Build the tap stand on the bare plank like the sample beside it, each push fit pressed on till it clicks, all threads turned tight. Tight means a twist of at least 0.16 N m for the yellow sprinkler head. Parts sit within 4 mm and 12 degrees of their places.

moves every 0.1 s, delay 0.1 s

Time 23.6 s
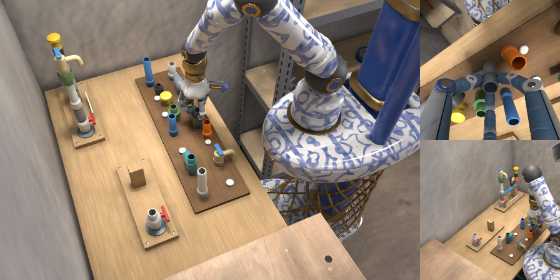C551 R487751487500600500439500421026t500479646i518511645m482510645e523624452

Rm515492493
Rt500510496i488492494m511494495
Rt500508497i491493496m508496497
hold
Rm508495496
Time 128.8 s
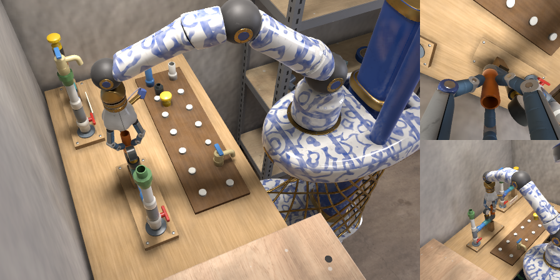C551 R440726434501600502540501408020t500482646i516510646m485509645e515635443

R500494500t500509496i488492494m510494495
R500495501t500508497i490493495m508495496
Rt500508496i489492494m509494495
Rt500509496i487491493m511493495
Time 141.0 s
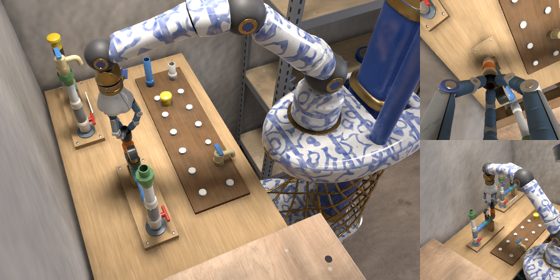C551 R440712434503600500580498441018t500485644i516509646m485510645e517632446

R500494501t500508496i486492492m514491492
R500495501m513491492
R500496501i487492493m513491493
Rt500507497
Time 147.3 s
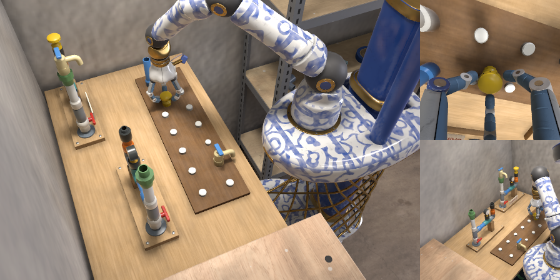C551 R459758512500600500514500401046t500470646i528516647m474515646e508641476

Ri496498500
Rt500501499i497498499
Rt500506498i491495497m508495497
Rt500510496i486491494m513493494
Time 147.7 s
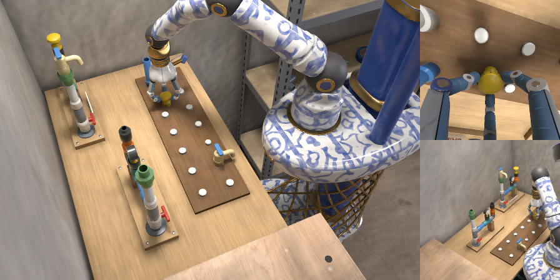C551 R459758512500600500514500401038t500473646i524514646m477513646e508641476

Rt500512496i485491494m514492494
Rt500512496m514492494
Rt500510497i488493495m511494496
Rt500507497i491494496m508495496
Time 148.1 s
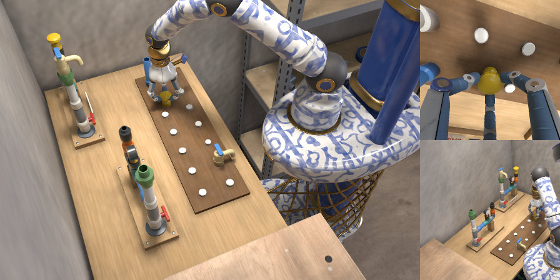C551 R459758512500600500514500401035t500474646i523514646m479512646e508641476

hold
Rm508495496
R501497500
R501486500t500509497i489493495m510494496
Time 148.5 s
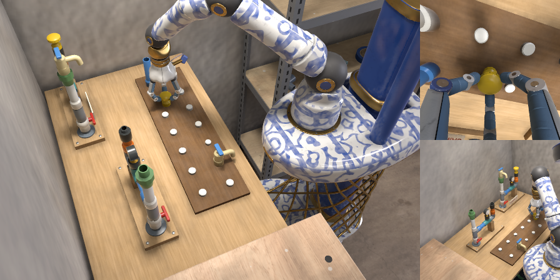C551 R459758512500600500514500401036t500473646i523513646m478512645e508641476

R500474498501499501500t500511496i488492494m511493495
R497463487502497505500t500512496i486491494m513492494
R495459475504494511500
R495461466508489519500
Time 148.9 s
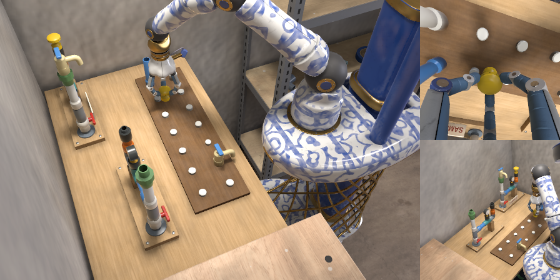C551 R458747509495600502517503401035t500474646i522513646m478512645e516630472

R495467462510484525500
R495471461511481528500t500510497i489492495m510494496
R495473462512480528500t500511496i488491494m512493495
R494470460512479524500i487490494
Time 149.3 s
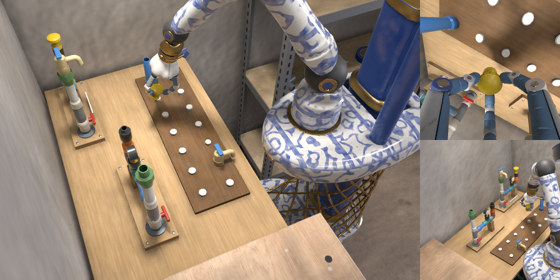C551 R455733493459590510534526410035t500474646i523513646m479512645e535615469

R492468457512478518500t500512495m513492494
R490466453510476510500
R489465451509476503500
R489464452509476497500e517493482
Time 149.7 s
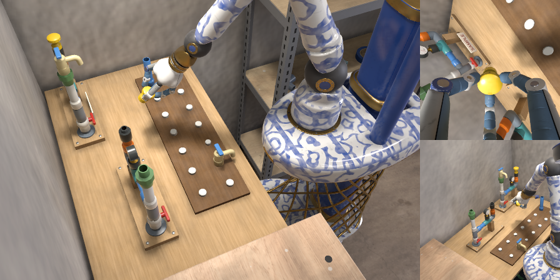C551 R450717472437578505556549433035t500474646i523513646m479512645e546610465

R489465452509476491500t500510496i489492495m510493496
R488467458509478482500t500508497i490493496m508494497
R487468459508478475500
R488471460506479471500t500510496i489492495m510493495
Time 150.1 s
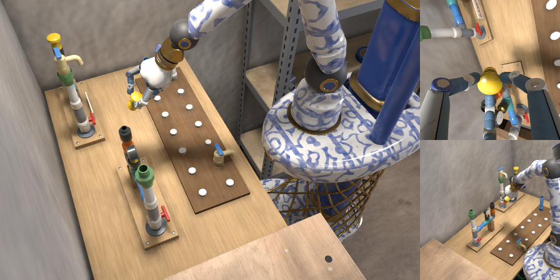C551 R446703453456590497584540462036t500473646i523513646m478512646e546610461

R488471461506481470500t500512496i487491494m512493495
R488471460505484473500t500512495m513492494
R489474460503488478500
R492486467501493486500
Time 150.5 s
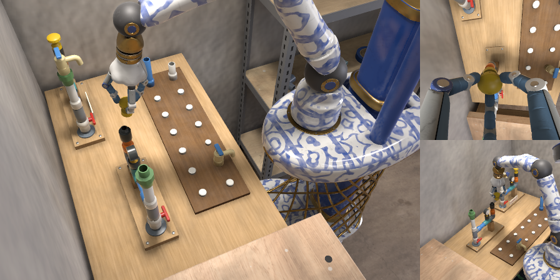C551 R443693438489599499598510484035t500474646i523513646m479512645e526621456

R495498478500497493500
R498502488
hold
hold
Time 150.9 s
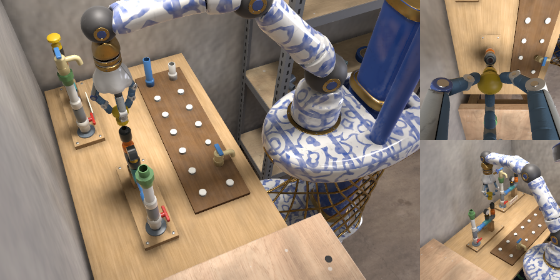C551 R442691430499600499599501488035t500474646i523513646m479512645e521626453

Rt500508497i492493496m507495497
R499501501
R499506503501500500500
R498512506
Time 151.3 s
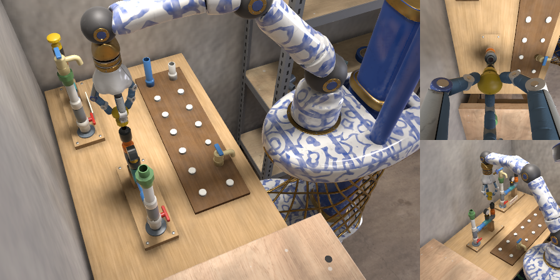C551 R441691430499600499599501488036t500473646i523513646m479512645e520626453

R497515508501500500500t500510496i489492495m508493496
R496516508t500511496i488491494m510492495
R497514506t500512496i486491494m512491495
R499512503
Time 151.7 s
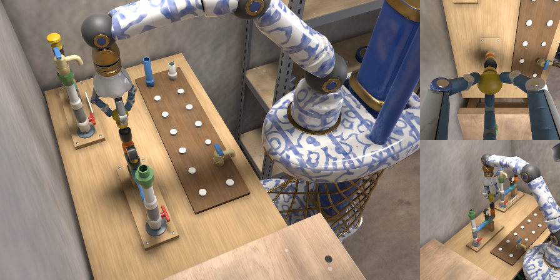C551 R440698434499600500599501488035t500473646i523513646m479512645e519627454

R500510501501500501500
R500508500t500509497i492494497m507495497
R500507500
R500506501
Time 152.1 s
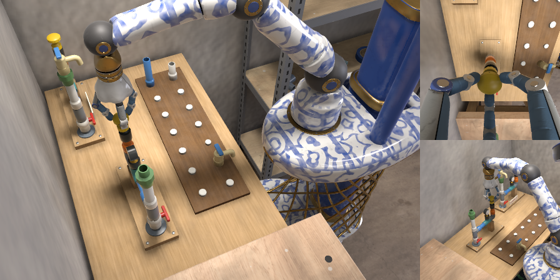C551 R440702434498600501599502488036t500473646i523513646m478511646e519627454

R500504500
hold
Rt500510496i490492495m509494496
Rt500511495i488491494m510493495
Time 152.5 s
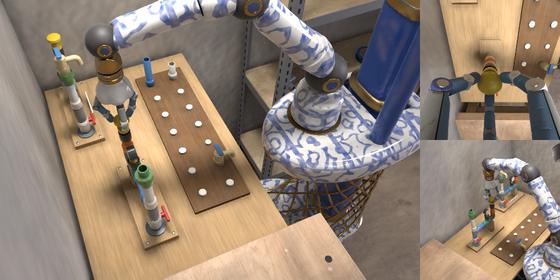C551 R440703434498600501599502488036t500473646i523513646m479512646e519627454

R500501500500502500500t500513495i486490493m512491494
R500502500500516500500i486489493m513491494
R499502500500532500500t500514495
R499502500500546499500i486490493
R499502500500554499500
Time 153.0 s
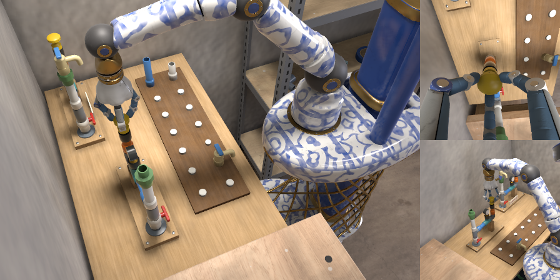C551 R440703434498600501592502460035t500473646i523512646m479512645e519628452

R499502500500558500500
R499502500500559500500
R499502500500559499500
R499503500500558499500
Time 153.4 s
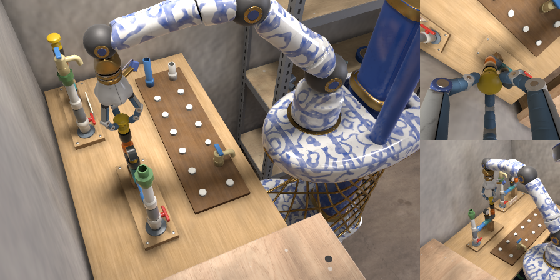C551 R439703434499600501533501406035t500474646i523512646m479512645e519629448

R499503500501559499500
R499503500501559499500
R499503500500558499500e500504487
R500503501500559500500
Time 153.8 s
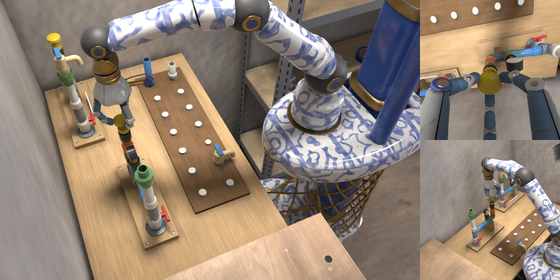C551 R439703434501600501453502412035t500473646i523512645m479512645e519630444

R500503501500559500500
R500503501500559499500t500513495m511490495
R500503501500559499500
R500503500501559499500
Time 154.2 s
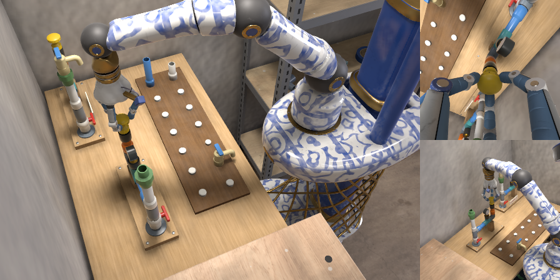C551 R439703435501600499401501486035t500473646i523512645m479511645e519631440

R500503500501558500500
R500503500500559500500
R501503500500559500500
R501503500500558499500
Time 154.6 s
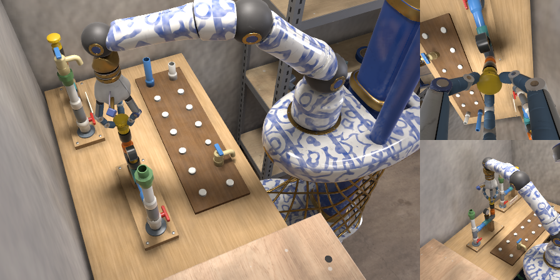C551 R439703435500600499417501556035t500473646i523512645m479511645e520631436

R501503500500558499500
R500503500501558500500e503505486
R501502499501559500500
R501502499501558500500
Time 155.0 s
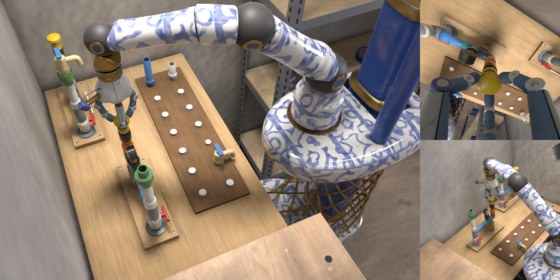C551 R440703435499600499485501599035t500473646i523512645m479511645e521633432

R500502499500558499500
R500502499500557499500
R500501499501551500500
R500501499501543500500
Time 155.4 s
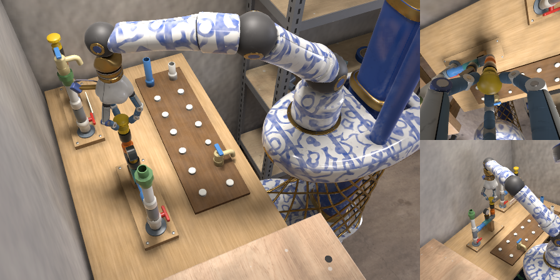C551 R440703434499600499561502579035t500473646i522512645m478511645e522635427

R500501500500526500500t500515494i486491494m512490494e500506491
R500501500500510500500
hold
hold
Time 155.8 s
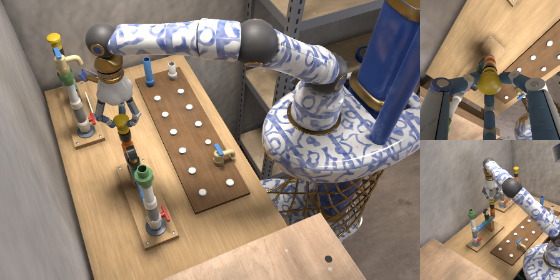C551 R440703434498600500583502556035t500473646i523512645m478511645e522636425

Rt500511496i490493496m509493496
Rt500504499i496497499m503497499
Rt500499500i501500500m499500500
Rt500499500i501501500m499501500
Rt500498500i502501500m498501500
Rt500498500i502501500m498501500
Rt500495500i504502500m495503500
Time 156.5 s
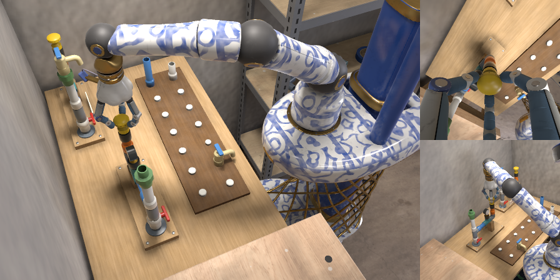C551 R440703434498600500583502556041t500470646i525514646m476512646e522636425

Ri504503500m495504500
hold
Rm497502501
R500500500500498500500i501501501m499501501
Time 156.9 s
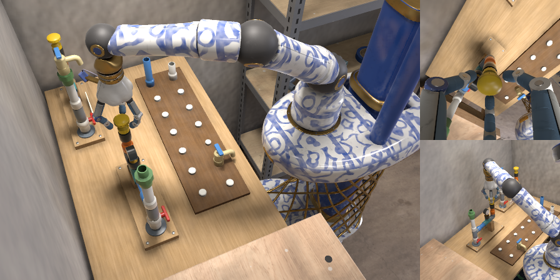C551 R440703434498600500583502556051t500466646i529517646m471516646e522636425

R500500500500484499500
R501499501500468498500
R500499501500454499500
R500499501500446500500
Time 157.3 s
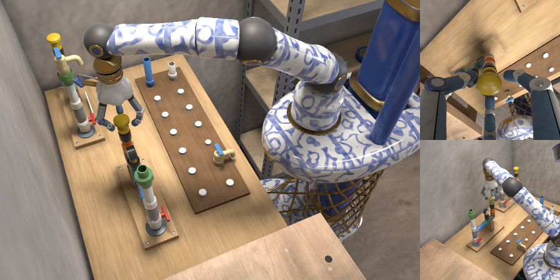C551 R440703434500600500554500584052t500466646i529517647m471517647e521635428

R500500501500443501500
R499500501499442500500
R499499501499442500500
R499499501499443500500
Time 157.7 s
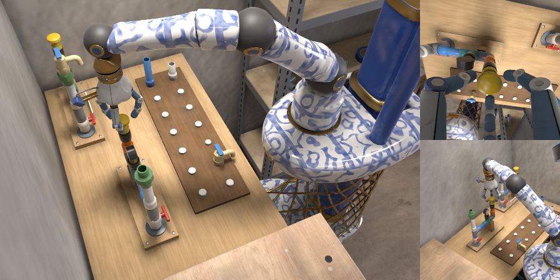C551 R440703435500600500474500597052t500466646i529517647m471517647e521633433

R499500500500442501500
R499500500500442501500
R499500500499443500500
R499499500499442500500e498498508
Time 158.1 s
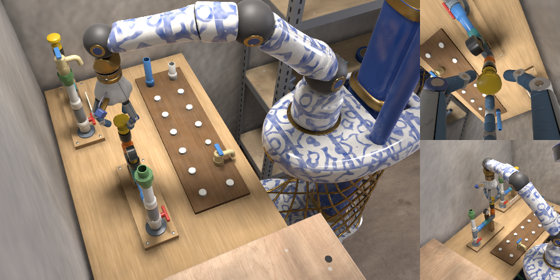C551 R439703435500600500411500546052t500466646i529517647m471517647e520631437

R499499499500442500500
R499500498500441500500
R499500499500442500500
R500500500499443500500
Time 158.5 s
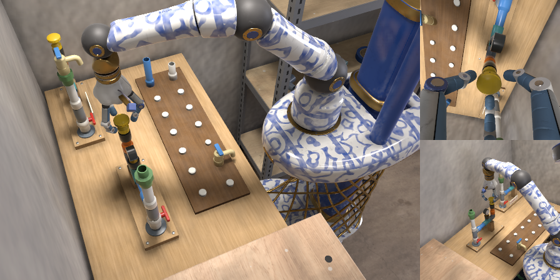C551 R439703435500600500407500464052t500466646i529517647m471517647e519630441

R500499499499443500500
R500499499499442500500
R500499499500442501500
R501500499500443501500
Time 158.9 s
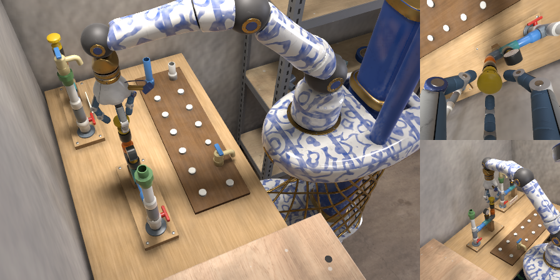C551 R439703434500600500473500404052t500466646i529517647m471517647e519629445

R501500499500449500500
R501500500500458500500t500502501i497498500m503499500
R500500500500475500500t500504501i495497500m505498500
Rt500504500m505497500
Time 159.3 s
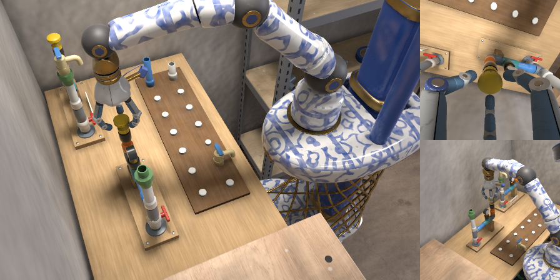C551 R439703434500600500522500402047t500468647i527516647m473516647e519629448

Rt500506500i495497500m504497500
R500500500500500500500t500503499i496498499m503498499
Rt500507498i491495497m508495497
Rt500511496i486491493m513492494
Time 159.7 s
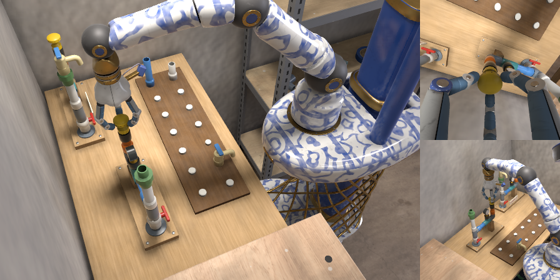C551 R439703434500600500523500403036t500473646i523514646m479512646e518629448

Rt500507498i491494496m508496497
R500499500500503500500t500508497i490493495m508496496
R500499500500517500500t500509497i489493495m509495496
R500500500500533500500
R500500500500546500500m508494497
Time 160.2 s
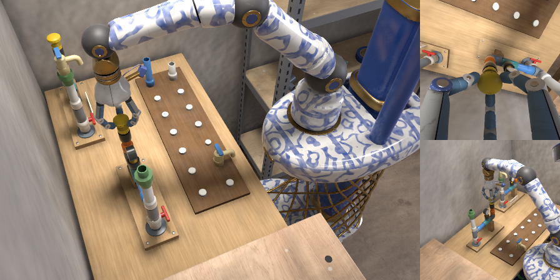C551 R439703434500600500500500400036t500473646i523513646m479512645e519629447

R500500501500554500500i488493494m509494496e501502488
R500500501500558500500t500511496i486492494m511493495
R500500501500558500500t500512495i484491493m512492494
R500500502500559499500t500513495i484490493m513492494
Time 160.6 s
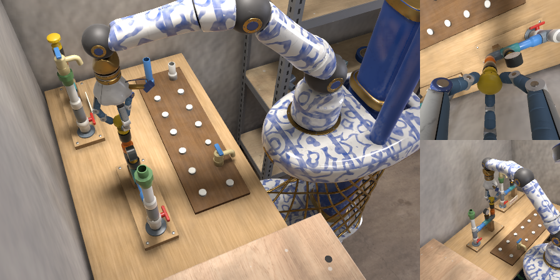C551 R439703434499600500428500431035t500473646i523513646m479512645e520629443

R500500501500558499500i484490492
R500500501500559500500
R501500501501558500500
R501500501501558500500
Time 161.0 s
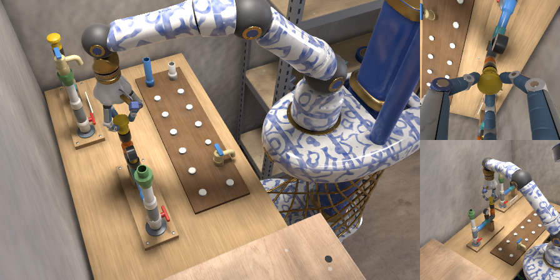C551 R439703435500600500400500508035t500473646i523513646m479512645e520630439

R501500501500559500500
R501500501500558500500
R501500501500559499500e501505486
R501500500501558499500
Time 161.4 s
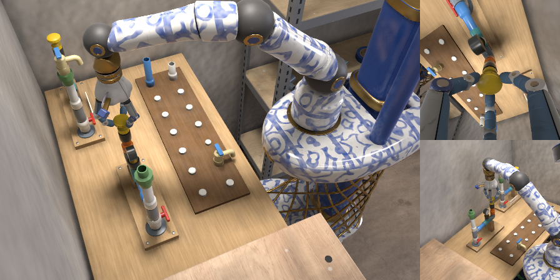C551 R440703435500600500440500580035t500473646i523513646m479512645e521632434

R501500500501558500500
R501500500501558500500
R501500500501559500500
R500500499501559500500
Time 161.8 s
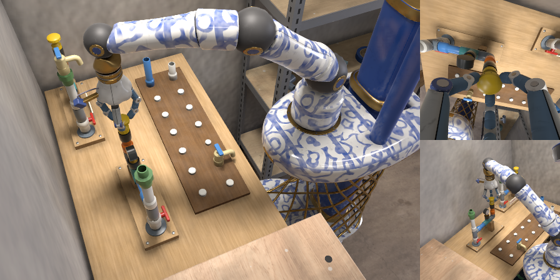C551 R440703435500600500519500598035t500473646i523513646m479512645e521634430

R501500499501559500500
R501501499500558499500
R500501499500557499500
R499500499501552500500
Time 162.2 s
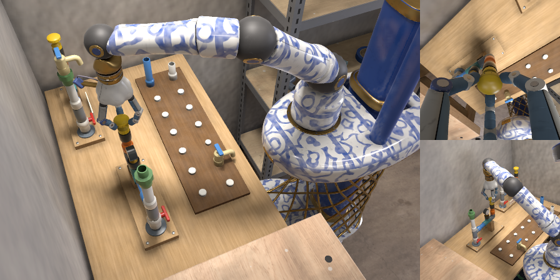C551 R440703434500600499586500551035t500473646i522513646m479512645e521636426

R500501499501542500500i485490493m513491494e499509489
R500501500500525500500
R500500500500510499500
hold
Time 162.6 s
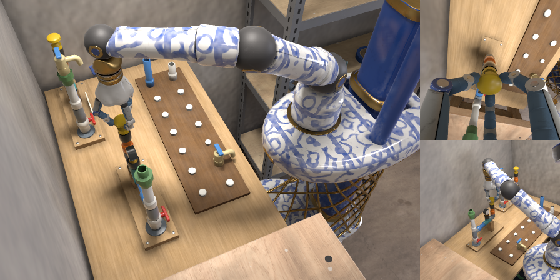C551 R440703434500600500599500513035t500473646i523513646m479512645e521639423

Rt500509497i490493496m507494497
Rt500506498i492494497m505495498
Rt500502499i497498499m502498499
Rt500499500i500500499m500501500
Rt500499500i501501500m499501500
Rt500499500i501501500m499501500
Rt500498500i502501500m498501500
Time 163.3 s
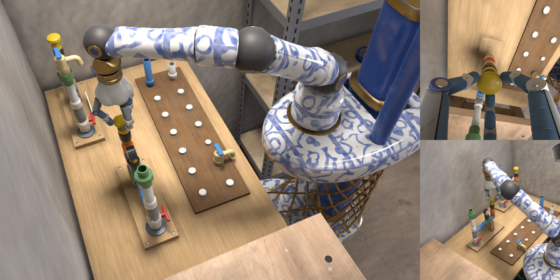C551 R440703434500600500599500513040t500471646i525514646m478513646e521639423

Rt500495500i504502500m494503500
Rt500495500i505503500
Rt500497500
Rm497502500
R500500500500497500500m498501500
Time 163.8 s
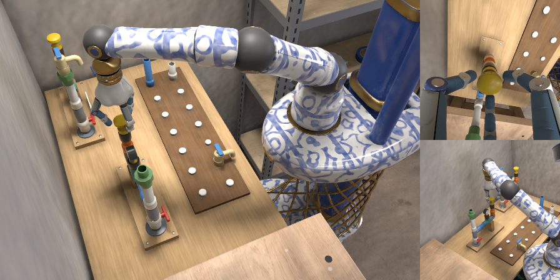C551 R440703434500600500599500513051t500466646i529517646m472516646e521639423

R500500501500483501500m499501501
R500500501500468501500
R501500501500455500500
R500499501500446500500
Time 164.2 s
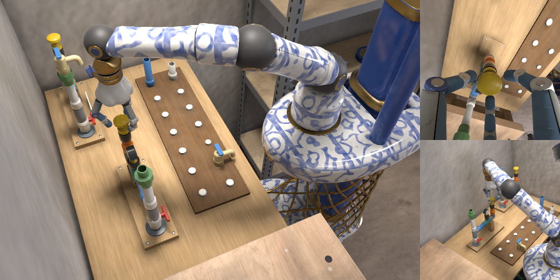C551 R440704434500600500586500552052t500466646i530517646m471517647e521637425

R500499502499442500500
R500499501499442500500
R500499501499442501500
R499500501499442501500
